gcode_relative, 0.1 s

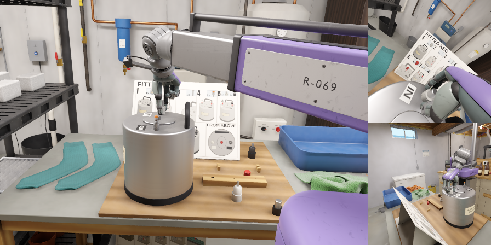R 620 457 246, -1 -1 -100, 100 -2 -1, 28, tips 14 25 122, 24 69 123, 6 69 122, -8 29 70, -17 30 61. Base. Camera -218 324 490, 94 7 -32, 8 -100 3

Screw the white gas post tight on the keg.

G91 G1 X-0.1 Y0.1 Z0.7 A0.1 B0.0 C11.7 S28.2
M100 (ring) 0.7 0.3 1.8
M100 (little) 0.8 -0.3 -1.2
